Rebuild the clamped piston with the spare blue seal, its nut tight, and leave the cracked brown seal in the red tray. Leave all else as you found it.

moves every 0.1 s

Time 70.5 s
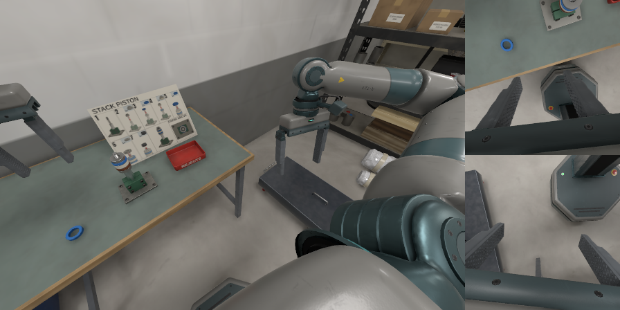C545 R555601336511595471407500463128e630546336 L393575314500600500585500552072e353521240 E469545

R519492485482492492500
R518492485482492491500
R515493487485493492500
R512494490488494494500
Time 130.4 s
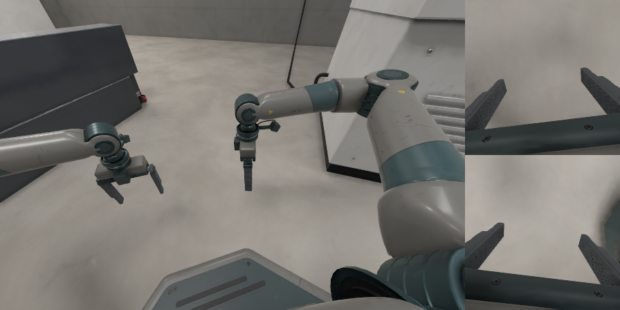C543 R515624354507600495494495400128e594544352 L418633336500600501595500530128e356550279 E483543

R465510519505483507500
R473508515504487506500
R484505508
R492502504
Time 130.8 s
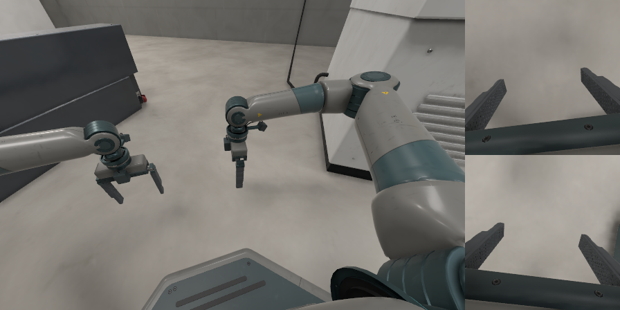C543 R505627360501600500511500401128e588545354 L419632335500600500595500530128e356550279 E483543

hold
hold
R500499500500499500500
hold
hold
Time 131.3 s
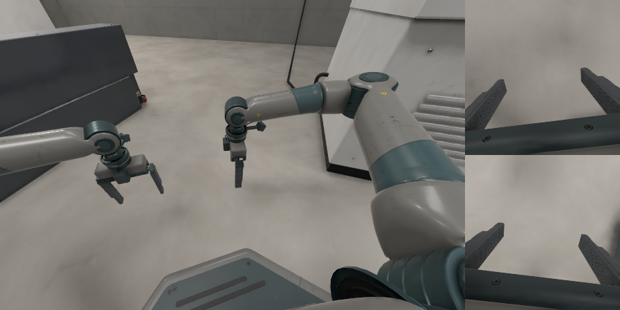C543 R505627360500600500513500401128e588546354 L418632335500600500595500530128e356550279 E483543

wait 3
R501499500 L500498499
hold
hold
R500499500
hold
hold
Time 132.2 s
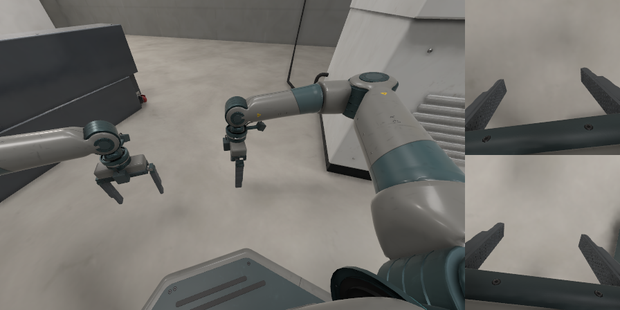C543 R505627360500600500513500401128e588546354 L418632335500600500595500530128e356550279 E483543

R500499500 B502500500
B507500498
B516500495
B525500493
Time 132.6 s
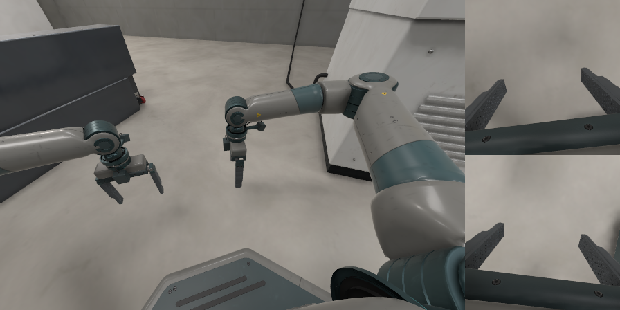C543 R505627360500600500513500401128e588546354 L418632335500600500595500530128e356550278 E483543

B533500491
B540499488
B547499485
B554499484
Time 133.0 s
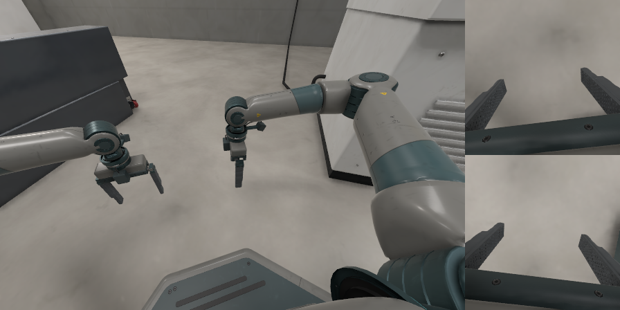C543 R505627360500600500513500401128e588546352 L418632335500600500595500530128e356550276 E483543

B560499482
B565499481
B569499479
B572499479
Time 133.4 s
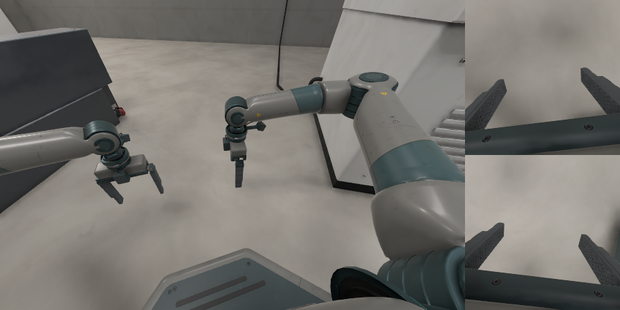C543 R505627360500600500513500401128e588546352 L418632335500600500595500530128e357550275 E483543

B574499478
B575498478
B575498478
B574498478
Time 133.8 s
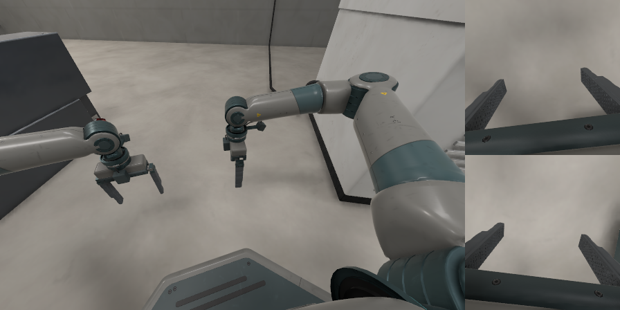C543 R505627360500600500513500401128e588545351 L418632335500600500595500530128e357550274 E483543

B572499478
B568499479
B564499481
B559499483
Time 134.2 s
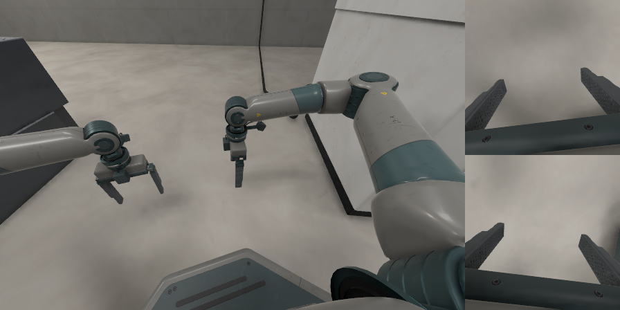C543 R505627360500600500513500401128e588545352 L419632335500600500595500530128e357550275 E483543

B554499484
B548499486
B540500488
B532500490
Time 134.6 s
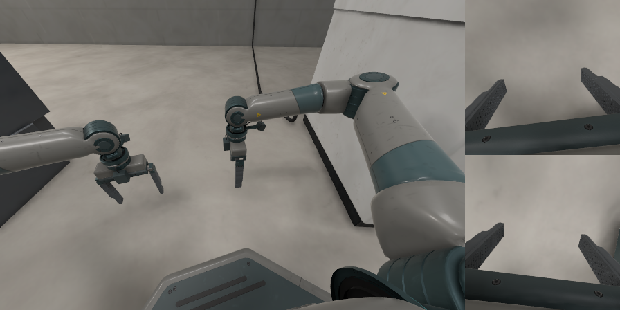C543 R505627360500600500513500401128e588545353 L419632335500600500595500530128e356550277 E483543

B524500492
B516500495
hold
B503500500
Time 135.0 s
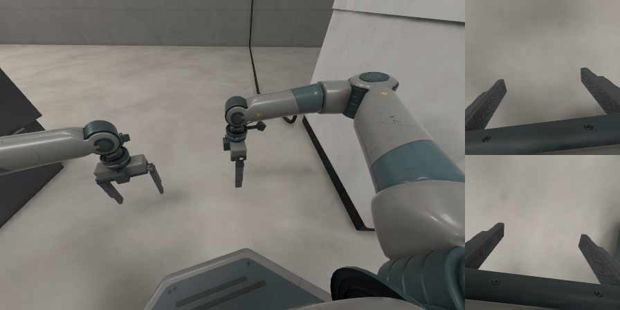C543 R505627360500600500513500401128e588545354 L419632335500600500595500530128e356550279 E483543

B504500500
B508500500
B512500500
B516500501
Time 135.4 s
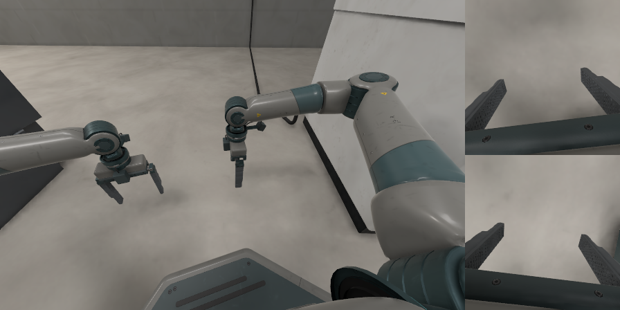C543 R505627360500600500513500401128e588546354 L418632335500600500595500530128e356550279 E483543

B520500501
B523500500
B526500500
B530500500
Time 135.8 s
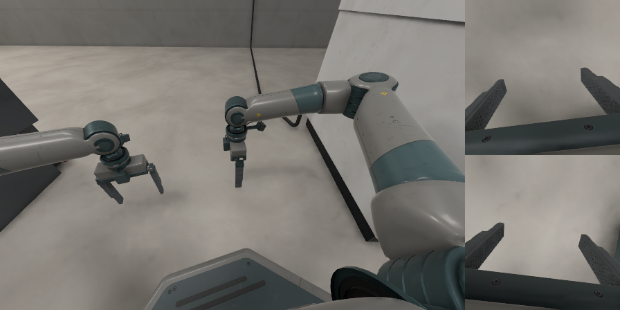C543 R505627360500600500513500401128e588546353 L418632335500600500595500530128e356550278 E483543

L500499500 B534500501
B537500500
B540500501
B543500500
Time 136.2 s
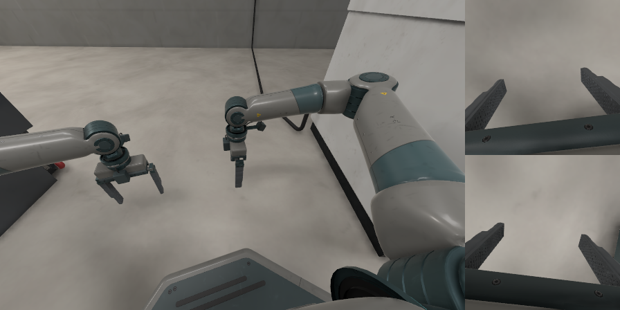C543 R505627360500600500513500401128e589546352 L418632335500600500595500530128e357550277 E483543

B546500501
B549500500
B553500501
B556500501
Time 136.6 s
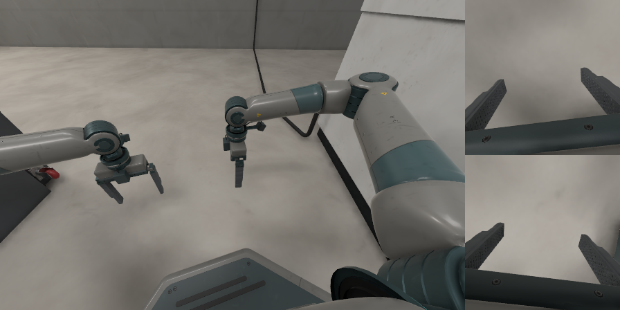C543 R505627360500600500513500401128e589546352 L418632335500600500595500530128e357550277 E483543

B558500501
B560500500
B562500500
B565500501
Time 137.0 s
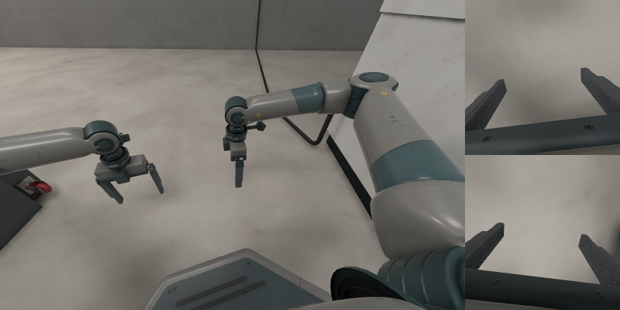C543 R505627360500600500513500401128e589546351 L418632335500600500595500530128e357550276 E483543

B567500501
B570500501
B571500501
B573500501
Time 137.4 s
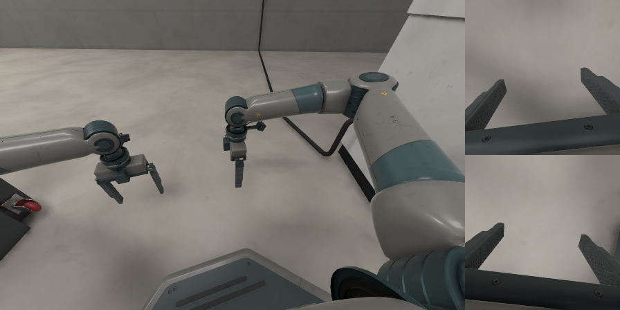C543 R505627360500600500513500401128e589545351 L418632335500600500595500530128e357550276 E483543

B574500501
B576500501
B577500501
B578500501
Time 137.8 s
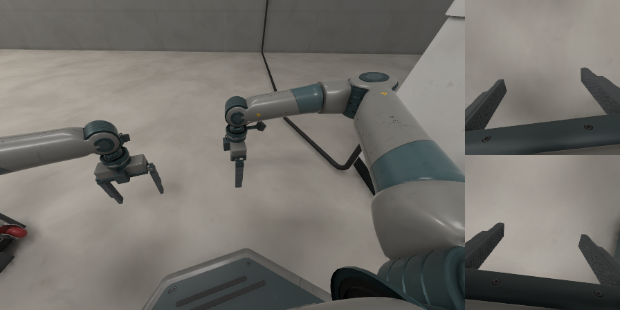C543 R505627360500600500513500401128e589546351 L418632335500600500595500530128e357550276 E483543

B579500501
B580500501
B580500501
B580500501
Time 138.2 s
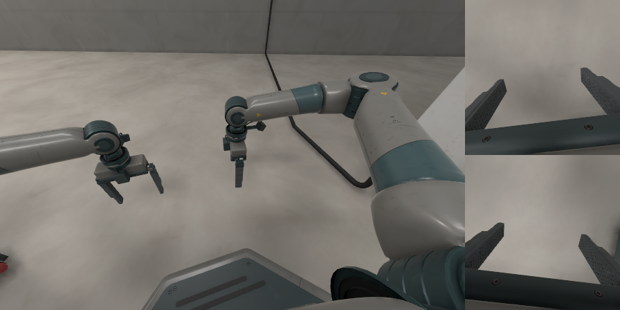C543 R505627360500600500513500401128e589545350 L418632335500600500595500530128e357550275 E483543

B581500501
B581500501
B581500501
B580500501
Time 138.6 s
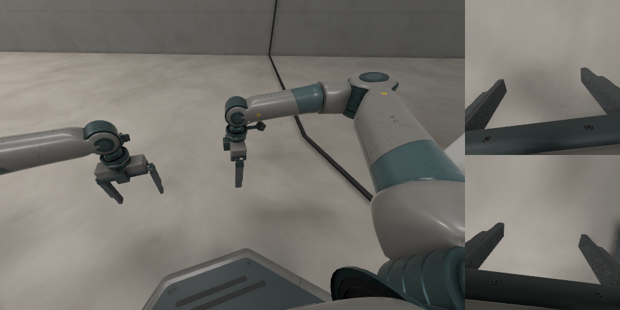C543 R505627360500600500513500401128e589546350 L418632335500600500595500530128e357550275 E483543

B580500501
B580500501
B579500501
B577500501
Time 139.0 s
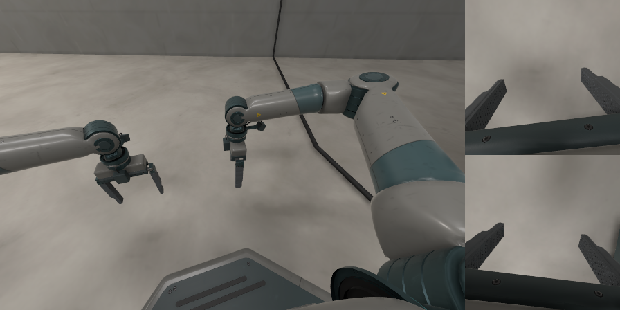C543 R505627360500600500513500401128e589545350 L418632335500600500595500530128e357550275 E483543

B576500501
B575500501
B574500501
B572500501
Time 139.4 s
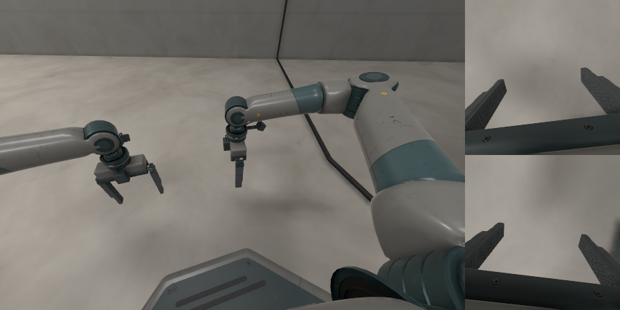C543 R505627360500600500513500401128e589545351 L418632335500600500595500530128e357550276 E483543

B570500500
B568500500
B566501501
B564501501
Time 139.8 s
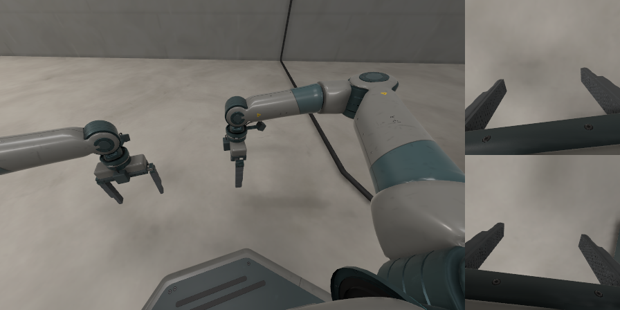C543 R505627360500600500513500401128e589545351 L418632335500600500595500530128e357550276 E483543

B562500501
B560499501
B557500501
B554500500
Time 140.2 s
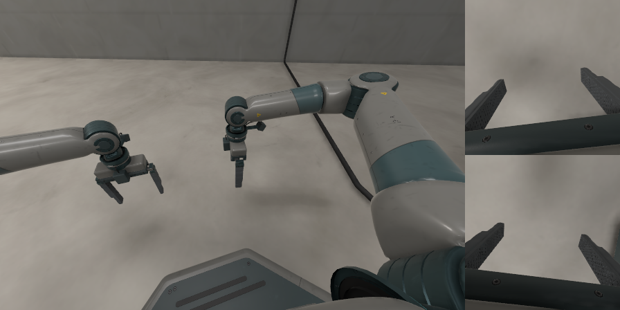C543 R505627360500600500513500401128e589545352 L418632335500600500595500530128e357550277 E483543

B551500500
B548500501
B545500501
B542500501
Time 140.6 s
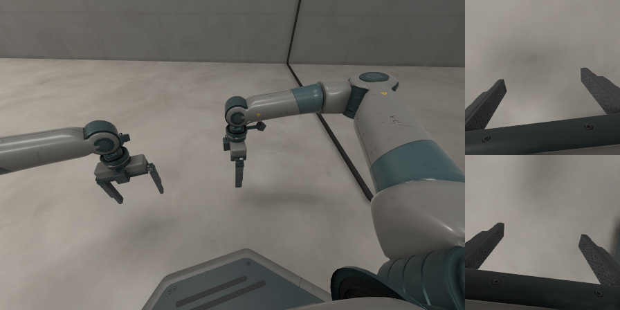C543 R505627360500600500513500401128e589545352 L419632335500600500595500530128e357550277 E483543

B538500500
B535500500
B532500500
B529500501
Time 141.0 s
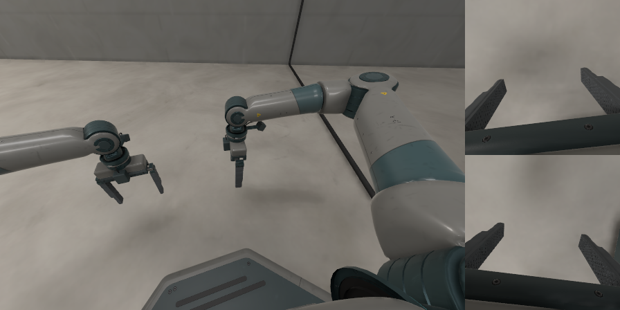C543 R505627360500600500513500401128e589545353 L418632335500600500595500530128e356550278 E483543

B525500501
B521500500
B517500500
B514500500
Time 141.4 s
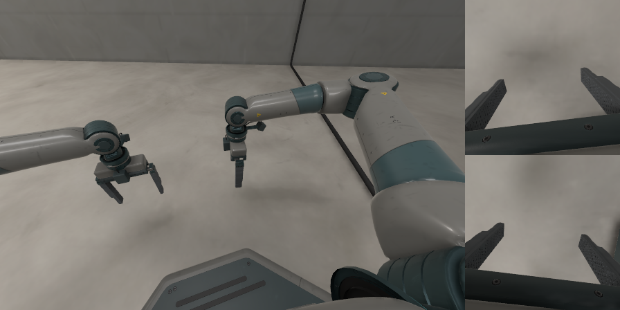C543 R505627360500600500513500401128e588545354 L418632335500600500595500530128e356550279 E483543

B511500500
B507500500
hold
B502500501
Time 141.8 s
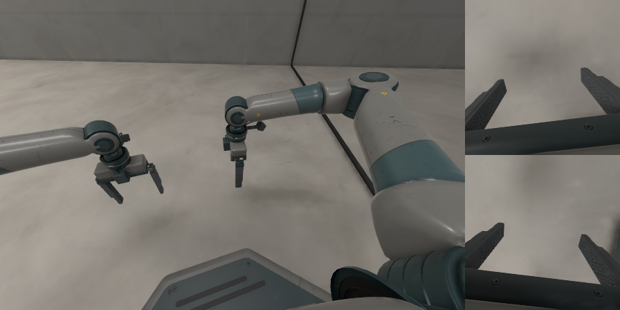C543 R505627360500600500513500401128e588545354 L418632335500600500595500530128e356550279 E483543

B505500503
B510500506
B515500509
B520500511
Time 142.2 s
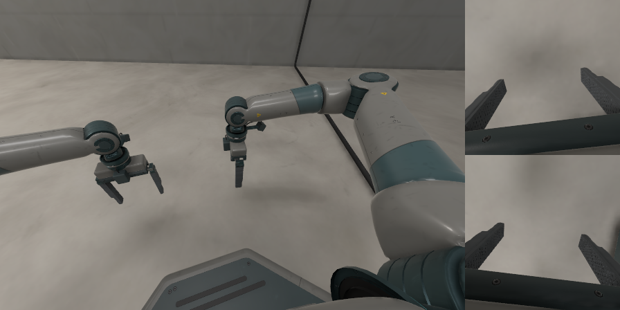C543 R505627360500600500513500401128e589546353 L418632335500600500595500530128e357550279 E483543

B524501514
B528501516
B532501519
B537500521
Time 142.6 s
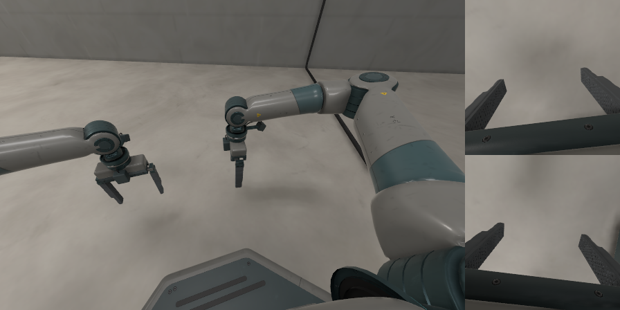C543 R505627360500600500513500401128e590546352 L418632335500600500595500530128e357550279 E483543

B541501524
B545501526
B548501529
B552501531
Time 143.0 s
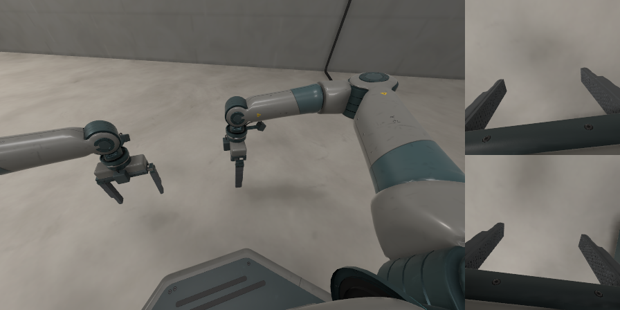C543 R505627360500600500513500401128e590546351 L418632335500600500595500530128e357550279 E483543

B555502532
B559502534
B562502536
B565502538
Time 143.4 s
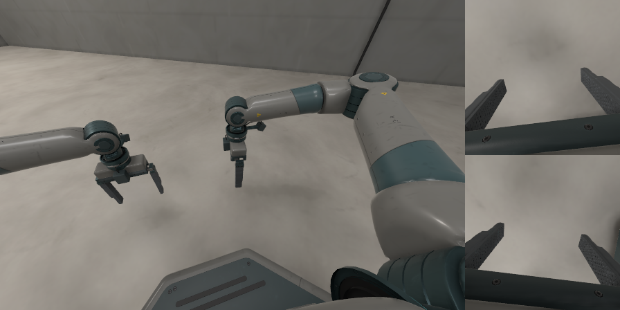C543 R505627360500600500513500401128e591546350 L418632335500600500595500530128e358550278 E483543

B567503539
B569503541
B571503542
B574503543
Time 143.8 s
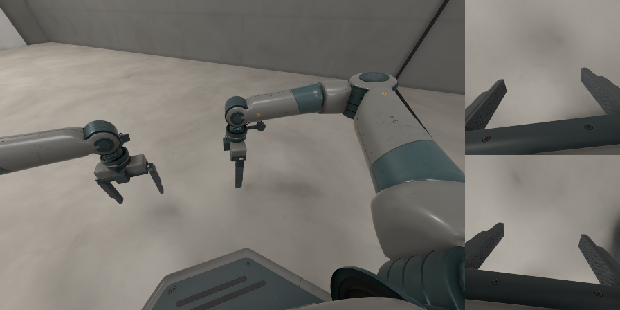C543 R505627360500600500513500401128e591546350 L418632335500600500595500530128e358550278 E483543

B576503544
B577503545
B577503546
B578503546
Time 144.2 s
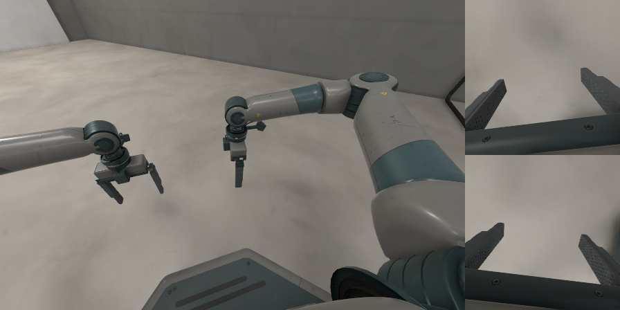C543 R505627360500600500513500401128e591545349 L418632335500600500595500530128e358550278 E483543

B579503547
B580503547
B580504547
B580504546
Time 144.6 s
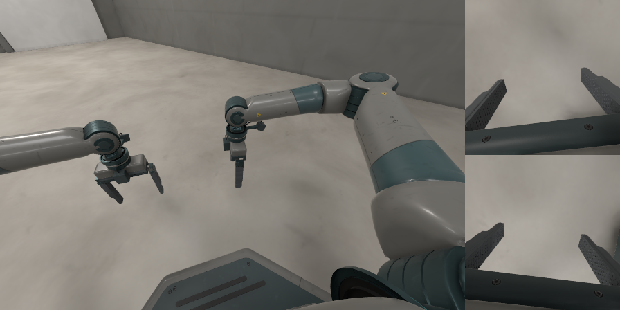C543 R505627360500600500513500401128e591545349 L418632335500600500595500530128e358550278 E483543

B580504546
B579503546
B578503546
B576503545
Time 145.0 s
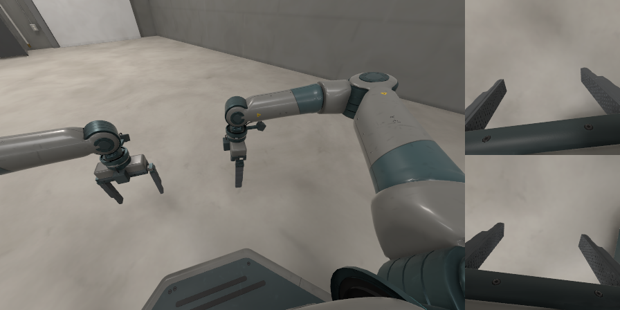C543 R505627360500600500513500401128e591545349 L418632335500600500595500530128e358550278 E483543

B575503544
B573503543
B571503542
B569503541
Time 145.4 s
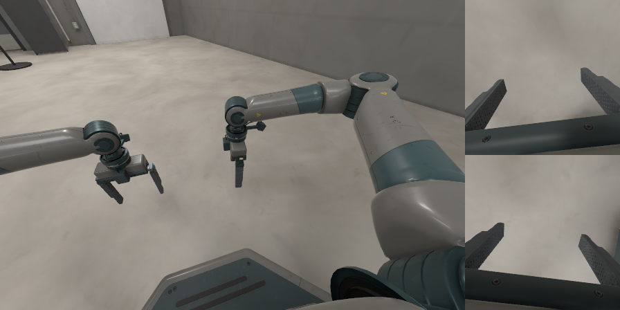C543 R505627360500600500513500401128e591545350 L418632335500600500595500530128e358550278 E483543

B567502539
B564502537
B561502536
B558502534
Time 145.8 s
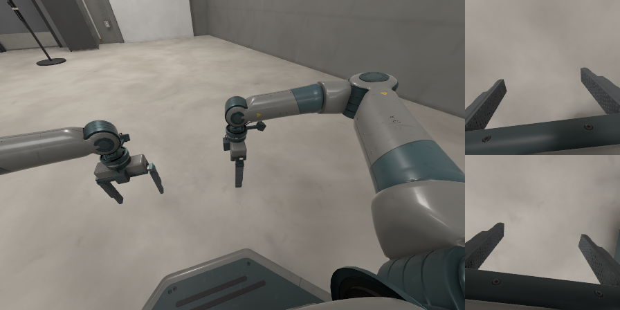C543 R505627360500600500513500401128e591545350 L418632335500600500595500530128e358550278 E483543

B555501532
B551501530
B548501528
B544501526
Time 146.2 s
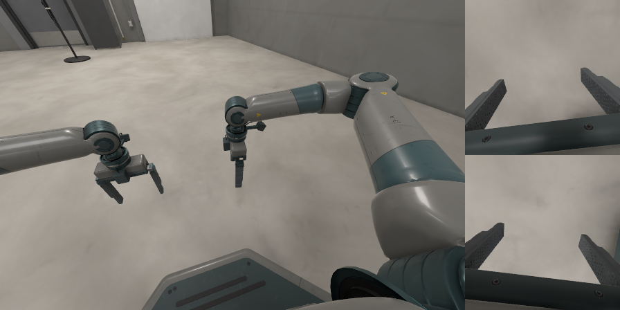C543 R505627360500600500513500401128e590545351 L418632335500600500595500530128e357550278 E483543

B540501524
B536501521
B532501518
B528501516
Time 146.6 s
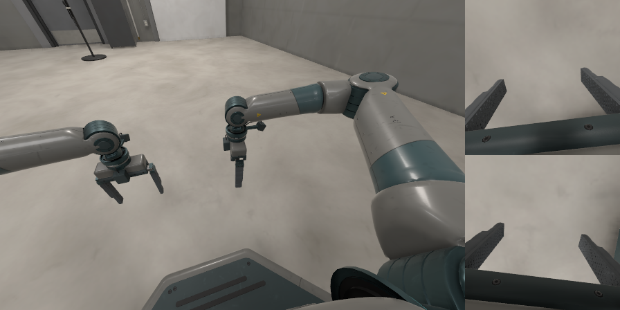C543 R505627360500600500513500401128e589545352 L418632335500600500595500530128e357550279 E483543

B523500514
B519500511
B514500508
B509500506
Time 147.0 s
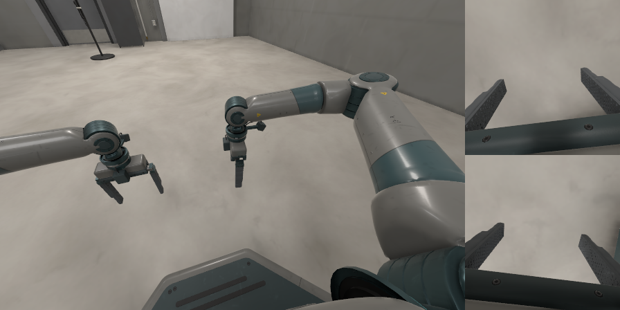C543 R505627360500600500513500401128e589545354 L419632335500600500595500530128e356550279 E483543

B505500503
hold
hold
hold
E503499
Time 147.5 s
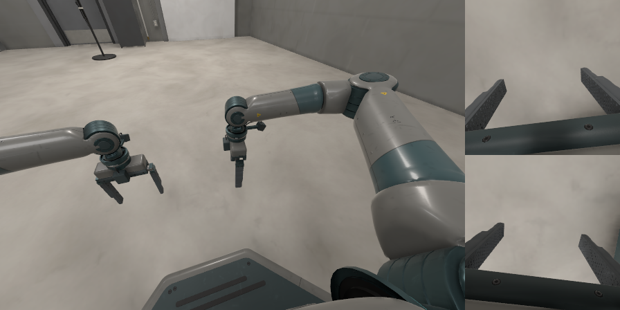C543 R505627360500600500513500401128e588545354 L418632335500600500595500530128e356550279 E483543

E519496
E547491
E582484
E614478
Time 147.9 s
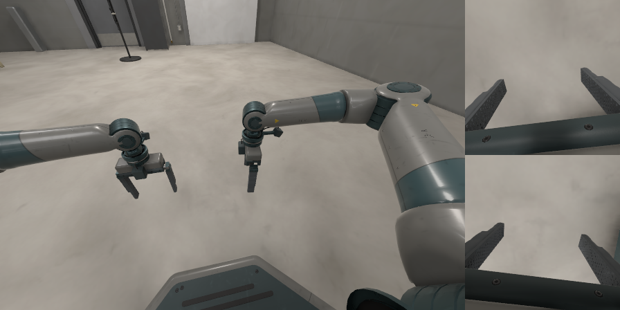C542 R524628358500600500498500400128e605546340 L435633346500600500599500516128e365551300 E491541

E637474
E647472
E642473
E623477
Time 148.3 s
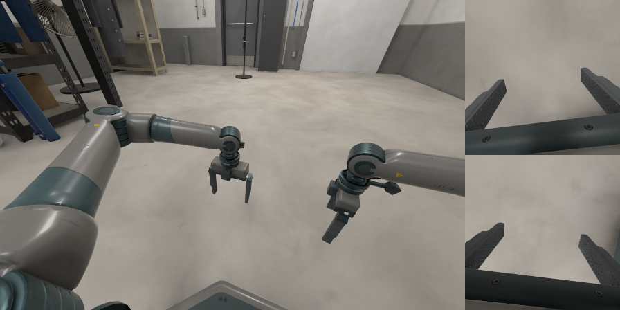C535 R590630324500600500444500417128e649548264 L509635362500600500591500460128e425553362 E524535

E593482
E556489
hold
hold
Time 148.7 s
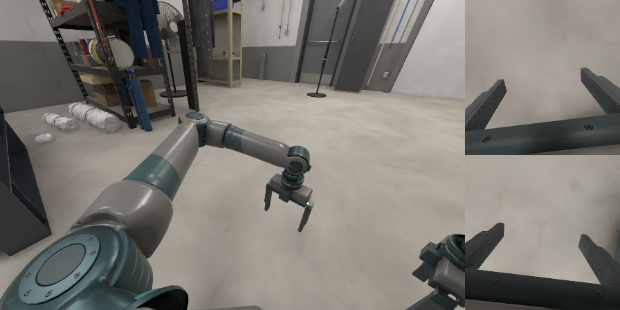C532 R615632291500600500421500439128e652550216 L550636353500600500574500433128e470554379 E542532

hold
hold
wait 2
B501500501
B502499505
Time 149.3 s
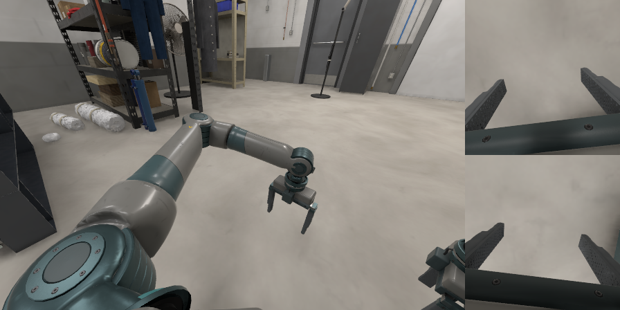C532 R616632290500600500420500440128e652550215 L552636352500600500574500432128e472554379 E543531

B505498513
B508497522
B512496532
B516494540
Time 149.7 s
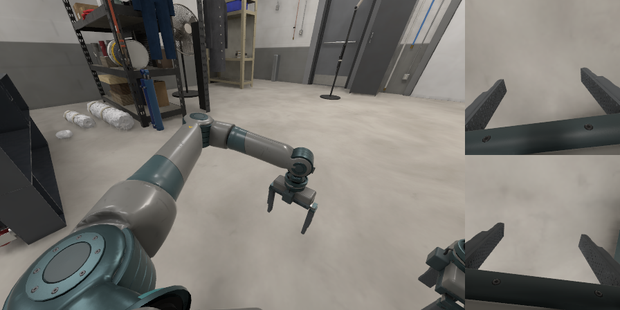C531 R616632290500600500420500440128e652550215 L552636353500600500574500432128e472554379 E543531

B519493549
B522492556
B525492563
B527491569
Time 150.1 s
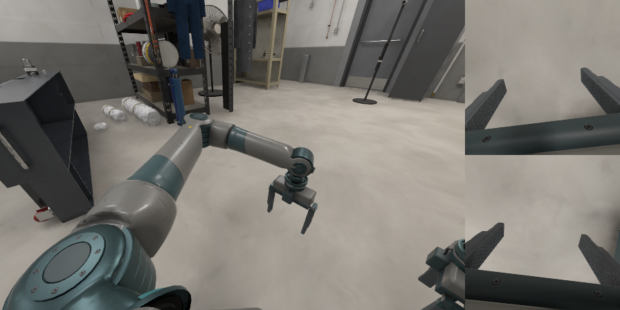C531 R616632290500600500420500440128e652550215 L552636353500600500574500432128e472554379 E543531

B529490575
B531490580
B532490583
B533490585
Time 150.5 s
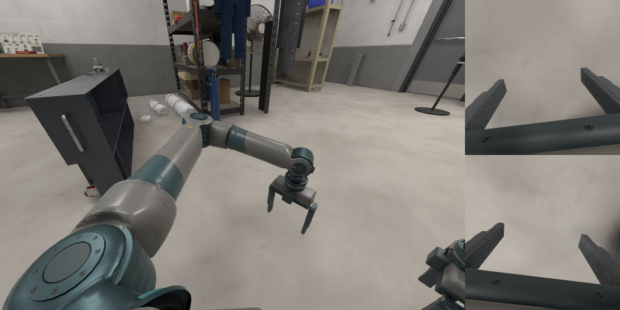C532 R616632290500600500420500440128e652550215 L551636352500600500574500432128e472554379 E543531

B534489587
B534489587
B534489587
B533489585
